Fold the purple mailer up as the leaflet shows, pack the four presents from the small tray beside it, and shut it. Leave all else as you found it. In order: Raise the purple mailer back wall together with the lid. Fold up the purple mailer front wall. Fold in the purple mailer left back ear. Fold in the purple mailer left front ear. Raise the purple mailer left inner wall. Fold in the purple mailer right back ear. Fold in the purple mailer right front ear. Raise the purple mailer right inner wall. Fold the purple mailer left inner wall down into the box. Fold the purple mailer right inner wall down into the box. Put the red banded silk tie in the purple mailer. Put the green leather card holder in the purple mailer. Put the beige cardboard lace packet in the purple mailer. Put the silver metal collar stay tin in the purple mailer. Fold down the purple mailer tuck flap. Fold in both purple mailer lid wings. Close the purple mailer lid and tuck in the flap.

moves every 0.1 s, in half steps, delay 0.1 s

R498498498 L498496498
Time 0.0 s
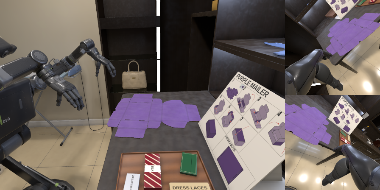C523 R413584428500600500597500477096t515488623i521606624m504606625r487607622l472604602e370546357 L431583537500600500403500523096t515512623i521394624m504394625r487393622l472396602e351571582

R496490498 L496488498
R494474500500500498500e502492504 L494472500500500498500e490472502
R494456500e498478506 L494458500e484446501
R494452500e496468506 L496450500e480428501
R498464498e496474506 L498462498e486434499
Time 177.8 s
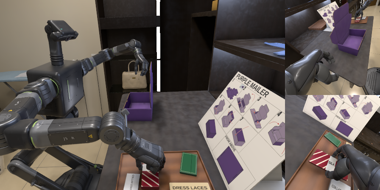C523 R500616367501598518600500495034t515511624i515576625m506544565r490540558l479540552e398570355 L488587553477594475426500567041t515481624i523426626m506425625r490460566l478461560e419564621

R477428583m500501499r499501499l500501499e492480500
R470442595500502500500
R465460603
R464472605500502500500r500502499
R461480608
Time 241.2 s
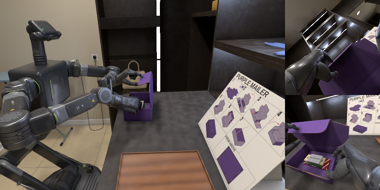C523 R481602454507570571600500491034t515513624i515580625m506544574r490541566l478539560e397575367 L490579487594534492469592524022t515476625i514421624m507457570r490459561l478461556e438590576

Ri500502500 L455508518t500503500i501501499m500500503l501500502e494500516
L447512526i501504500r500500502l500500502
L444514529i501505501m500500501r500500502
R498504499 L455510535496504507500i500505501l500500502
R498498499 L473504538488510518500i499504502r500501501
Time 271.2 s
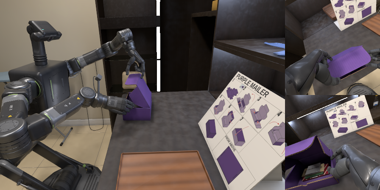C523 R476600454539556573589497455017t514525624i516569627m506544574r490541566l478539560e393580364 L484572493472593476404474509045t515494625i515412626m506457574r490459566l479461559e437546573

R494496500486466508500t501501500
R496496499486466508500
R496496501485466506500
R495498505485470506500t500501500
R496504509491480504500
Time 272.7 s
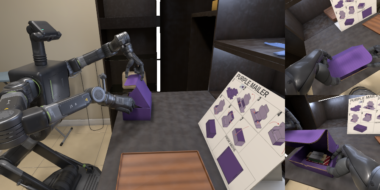C523 R474602455506570571600499492016t517526624i516569625m506544574r490541566l478539560e393572364 L482576493478595476402480508047t515495625i515409625m506457574r490459566l479461559e436547576

Rt500516496i502484496 L485528500501500498500t500494500i500510501m500500498r500500498l500500498
Ri501486496m500500497r500500497 Lt500493500i501509500m500500497r500500497
Rt499505499i500494499m500500497r500500497l501501497 L494508500500500500500t500494500m500500497l500500497
Rt498497501i499503501m500500497 Lt500493500i500505500m500500497r500500498
Rt498493502i499506502m500500497r500500497 Lt500492500i500506500m500500497r500499498l500499498
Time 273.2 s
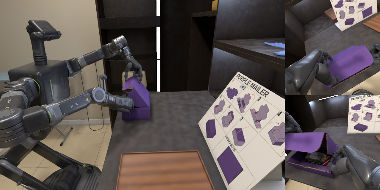C523 R474603455506570571600500492000t517540621i517554622m506544570r490541562l479539556e394571364 L481580493482595476402483508040t515491625i515415625m506457571r490460563l479460557e436549578

Rt498492502i498508502m500500497r500501497l500500498 Li500507500m500500497r500500497l500499498
Rt498492502i498508503r500501498l500501499 Lt500496500m500500497r500500497l500499498
Ri498508502m500500501r500501500 Lt500498500i500504500m500499498r500499498
Rt499495501i499507502r500500502l500500502 Lt500499500m500499500
Rt499495501i499507502m500500503 L496500501499498496500t500495499i500508499m500500502r500500501l501501501
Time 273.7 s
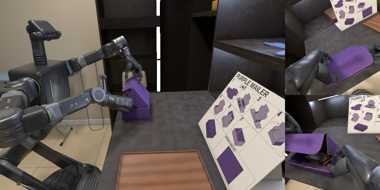C523 R474603455506570571600500492003t517533623i516558624m506544566r490541559l479541553e393571364 L481580493482595476402483508035t515486625i515417626m506456567r490459560l478459554e436549578

Rm500500503r500499503l500499503 L490506501499494490500
Rt498496501m500500503 L484510500500490484500t500494499i501509499r500500502
Ri498506501r500500502l501499502 L484512500499492480500t500493500i501508500m500500501l500500501
Rm500500502 L487512499498496476500i500508500
Ri499506501r500500501 L492514500500500475500i500508500m500500501
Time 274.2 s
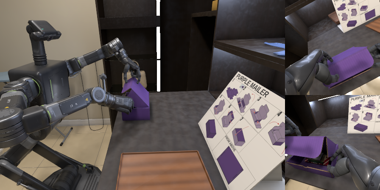C523 R474603455506570571600500492008t517530624i516561624m507544571r490541563l478540557e393571364 L479582493493596475400493503030t515483624i515420625m506456569r490459561l479460555e435549581

Rt499498500r500500501l500500501 L492516500500500475500
Rm500500501 L492518500500500475500
Rr500500501 L492518502500500475500t501495499
L494516502500500475500e496504509
L496516501500500475500
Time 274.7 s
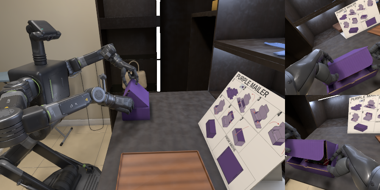C523 R473603455506570571600500492009t517529624i516561624m507543572r490541564l479539558e393571364 L478585493514595474401516503026t515481624i515424625m506456570r490459562l479460556e434551585

L498516501500500475500
L498518501500500477500t500494499i500507499
Rm500500501 L498522501500500477500
R501504498 L496522501499500482500t500494499
L498522501499498490500
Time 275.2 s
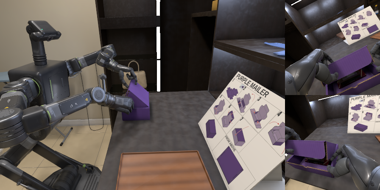C523 R473603455506571571600500492009t517529624i516561624m507543573r490541565l479539558e394571364 L478586493535590473407537503022t515478624i515427625m506455569r490459562l479460556e433553586

Lt501494500
Lt501493500
Lt501493499i501504500
Rl500500501 L502506501500500500500t501493499i501505500
L499512502501500496500
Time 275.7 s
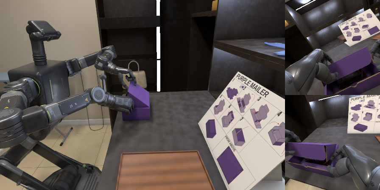C523 R473603455506571571600500492010t516528624i516563625m507543573r490541565l479539558e393571364 L477588493540588473409542503020t515477624i515428625m506456569r490459562l479460556e434555586

L492520502499500488500t501493499i500506499
L490524501500498484500
L487526499500498484500t501493499
L487528499500498484500e509516487
L488532501498500484500i501507499m500500499
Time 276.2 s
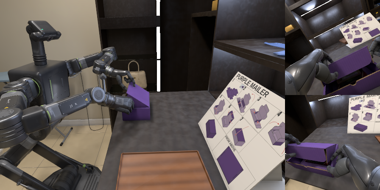C523 R473603455506571571600500492011t517528624i516563624m507543573r490541565l478539559e393571364 L476590493549583473414551502019t515476624i515428625m506456569r490459562l479460556e435557585

L490534501500500485500t501495499i501509499r499500499l500500499
L490536501501500487500t501497499
L492534500500500494500t500496499i501510498
Li501511498
Lt500498500m500501499
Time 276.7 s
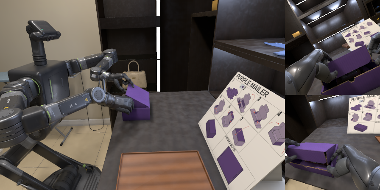C523 R473603455506571570600500492011t517528624i516563624m507543573r490541565l478539559e393571364 L474593493561575474423563502018t515472623i515423626m506455569r489458562l478460555e436561584

hold
Lm500501500
R502504499
R501498498
R501496496 Ll501500500
R502494491
R503496487
